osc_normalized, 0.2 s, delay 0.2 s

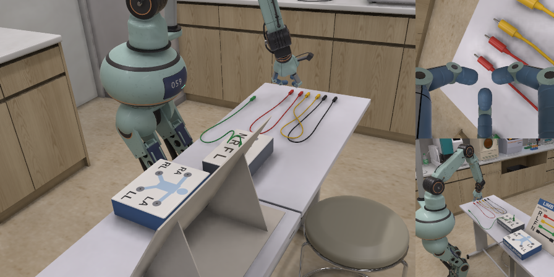R 426 262 792, 0 53 -85, -1 -84 -53, 20, tips 0 -18 133, 16 9 133, -16 9 133. Base. Camera 967 -1180 1417, -48 73 -49, 85 52 -6

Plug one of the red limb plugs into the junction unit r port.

[0.000, 0.000, 0.000, 0.000, 0.000, 0.000, 0.71, 0.000, 0.000, 0.000, 0.000, 0.000, 0.000, 0.000, 0.000, 0.000, 0.000, 0.000, 0.000]
